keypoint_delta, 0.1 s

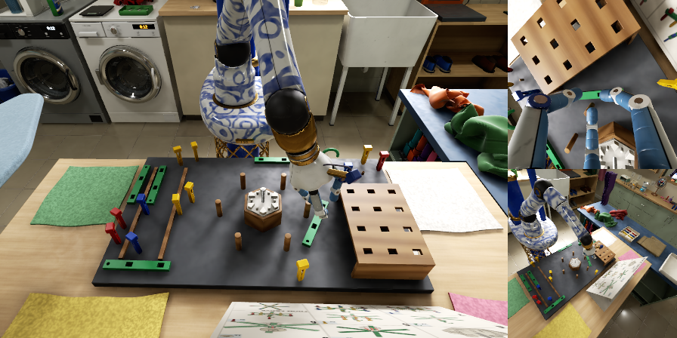R 146 495 411, 37 93 -1, -85 34 -40, 29, tips 0 -26 145, 18 11 145, -18 11 145. Base. Camera 614, -1 69 73, 100 1 0

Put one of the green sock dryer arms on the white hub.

R514497504484512490458507513t500499501i505503502m496503502 B500500500
